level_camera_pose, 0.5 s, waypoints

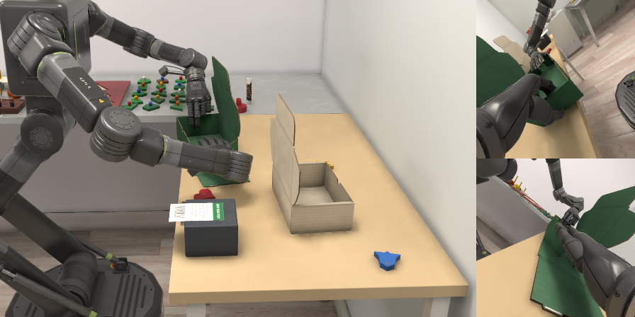R -75 663 1410, -18 83 53, -25 -56 79, 29, tips 56 104 74, 27 142 98, 4 153 102, -17 144 97, -40 123 85. L -135 613 1670, 6 98 -20, -12 21 97, 23, tips 16 -28 125, 24 -66 125, 6 -65 125, -10 -38 63, -22 -40 59. Base. Camera 1455, 0 40 92, 100 -1 0
R481666602482583553475444579029t500500500i500500500m500500500r500500500l500500500 L466653667506598480488521597023t500500500i500500500m500500500r500500500l500500500 B500500500

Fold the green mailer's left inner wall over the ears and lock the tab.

R471667602491584554488445583028t500500501i501499502r500501500l499498501 L466654667501598479495521598022t500501499i500501500r499496514l501501501
